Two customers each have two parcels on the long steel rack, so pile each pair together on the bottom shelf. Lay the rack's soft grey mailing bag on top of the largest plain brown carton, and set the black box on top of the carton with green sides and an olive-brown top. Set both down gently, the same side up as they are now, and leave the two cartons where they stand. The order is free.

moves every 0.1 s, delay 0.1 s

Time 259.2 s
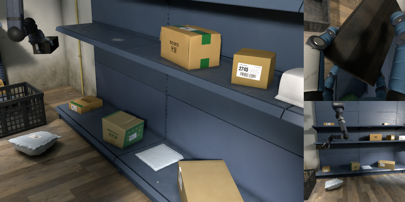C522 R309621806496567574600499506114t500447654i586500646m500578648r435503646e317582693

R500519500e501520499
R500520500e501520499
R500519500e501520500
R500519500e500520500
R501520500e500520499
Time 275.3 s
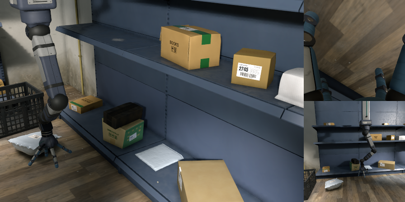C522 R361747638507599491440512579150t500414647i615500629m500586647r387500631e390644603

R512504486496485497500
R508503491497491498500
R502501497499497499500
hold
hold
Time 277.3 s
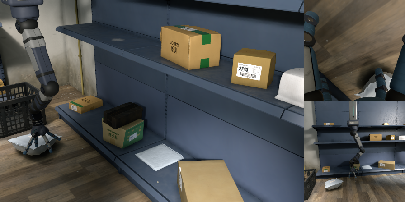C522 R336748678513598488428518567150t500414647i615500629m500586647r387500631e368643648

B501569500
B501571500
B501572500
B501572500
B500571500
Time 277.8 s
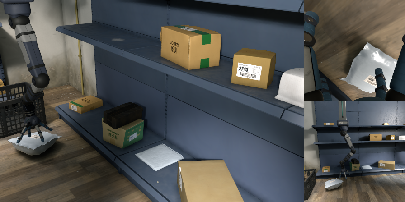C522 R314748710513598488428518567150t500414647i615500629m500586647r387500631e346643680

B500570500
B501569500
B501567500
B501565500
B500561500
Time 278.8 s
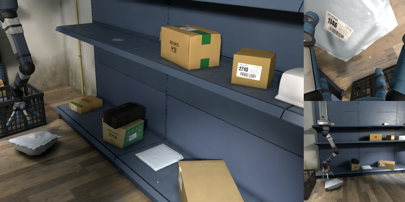C522 R276748767513598488428518567150t500414647i615500629m500586647r387500631e307643738

B500533500
B500527499
B501521500
B501515500
B500508500
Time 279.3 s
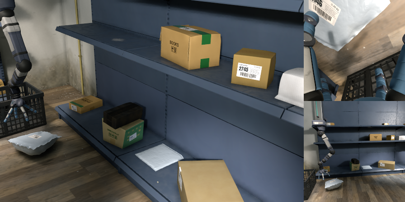C522 R267748780513598488428518567150t500414647i615500629m500586647r387500631e297643752

hold
hold
hold
hold
hold
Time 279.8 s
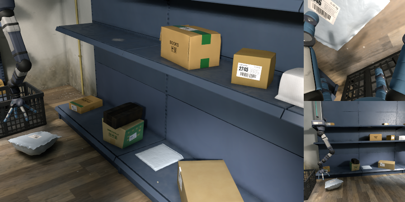C522 R267748780513598488428518567150t500414647i615500629m500586647r387500631e296643753

hold
hold
hold
R503508497499500499500t500501500m500499500r498500498
R507516493497500497500t500505500m500496500
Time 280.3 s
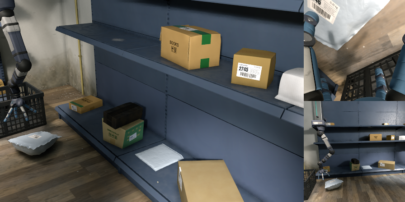C522 R267749780513598488428518567150t500414647i615500629m500586647r387500631e296643753

R508518492497500497500t500508500m500492500
R508517493497500497500t500510500m500490500r498500498
R508518492497500497500t500510499m500490499
R508518492497500497500t500502501m500496501r498500498
R508518493497500497500t500513502i498500502m500478502r501500500
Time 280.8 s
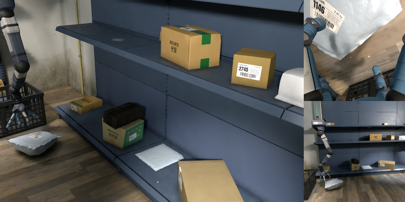C522 R272759776519597482429526566129t500427647i615500629m500573647r388500631e291646758

R508517493497500496500t500496500i500500499m500499500r497500498
R508517492497500496500t500499498m500501498
R508517493497500497500t500497499i501500499m500504499
R504511496t500515501i501500500m500479500r499500499
R501503498t500502500i503500498m500502500r497500497
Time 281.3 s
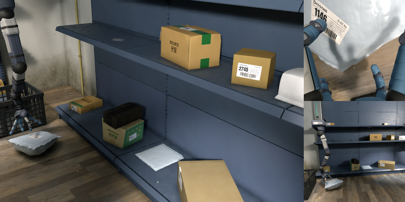C522 R276768772525594477431534564123t500428647i611500632m500567647r387500631e284649765

Ri503500497m500507499
hold
R500501501i502500498
R499506501
R498512501
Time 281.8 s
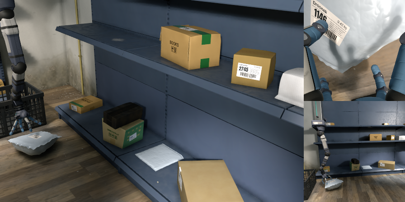C522 R276769771525594477431534564124t500430647i612500631m500570647r388500631e283650765

R498515502
R498515502
R500514500499501500500
R502510498
R503504497
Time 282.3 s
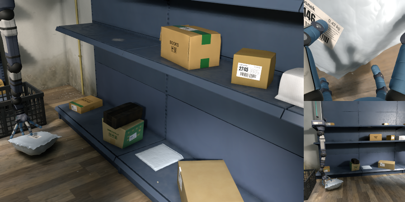C522 R276777772525594476431534564124t500430647i613500631m500570647r388500631e271652776

R507501494
R509501491
R508501492
R506500494
R508500493i503500497
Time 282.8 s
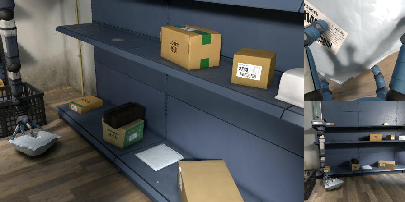C522 R279778769524594476431534564125t500430647i613500630m500571647r388500631e268652779

R510500491
R509500493i503500497
R505500496i503499497m501497500
Ri503499497
hold
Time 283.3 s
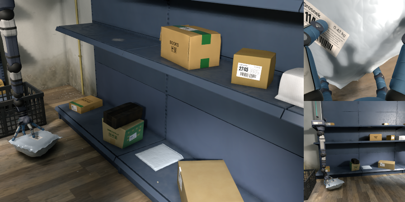C522 R282778766524594476431534564126t500430647i615500629m500572646r388500631e270652776

Ri502500497m500497501
hold
R503500499t500502500i499500500m499495501r498500498
R504500497t500504500m499494500
R506501496501500499500
R507501495501499499500t500503500i501501499m500495500e492500510
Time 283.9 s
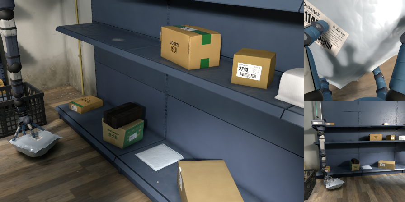C522 R282778765524594476431534564123t500431647i613499630m500570647r388500632e271652776

R506500497m500494500e492500508
R506500497t500502500e497500503
R505500496t500503500m501494501
Rt500503500m501493501
Rt500503500
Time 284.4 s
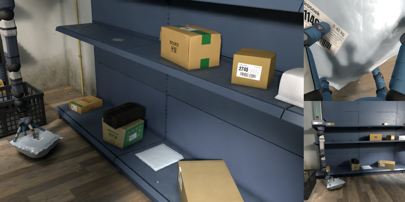C522 R285778763525594477431534564117t500434647i613500631m499567646r389500632e268652779

Rt500503500
R502500500t500503500
hold
Rt500503500
Rt500503500m501499500
Rt500503500
Rt500503500
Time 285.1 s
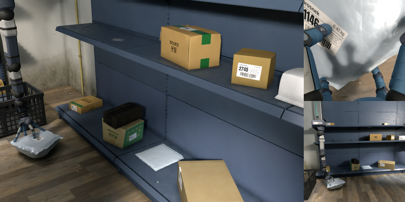C522 R285778763525594477431534564113t500438646i613500631m500567646r389500632e268652779

Rm500499500
R501498500t500503500e501499499
R501494500e501494499
R502487500e501487500
R502480501i502500498e486481511
R500474501i502500498m501490501e477478518
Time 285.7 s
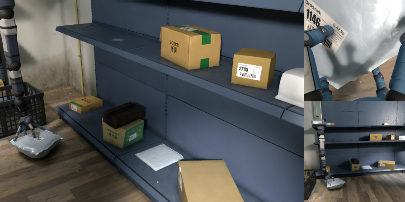C522 R285775763525594477431534564111t500441646i612500631m499569646r389500632e268649779

R498473502t500516499i500499500m501468499r500500499e486477510
R500474500t500497500i503500498m500498500r497500497e497478501
R502475498t500497500m500503500e500478499
R501476500t500496500m500507500e500479499
R498476502t500501500m500497500e500479500
